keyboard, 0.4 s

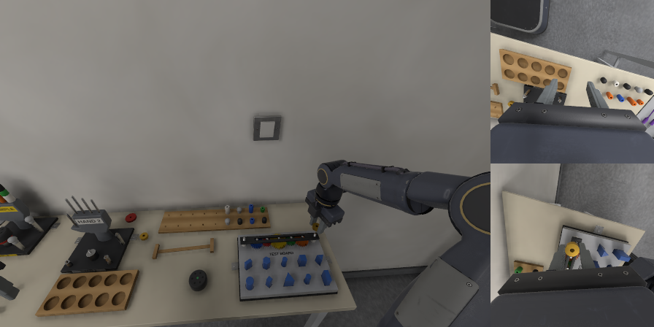R 237 564 404, 0 100 -1, 40 -1 -92, 27. L -560 506 176, 0 100 0, -97 0 -25, 57. Base. Camera 659, 0 60 80, 100 0 0

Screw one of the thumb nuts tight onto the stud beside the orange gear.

R> f8 s6 q8 x27
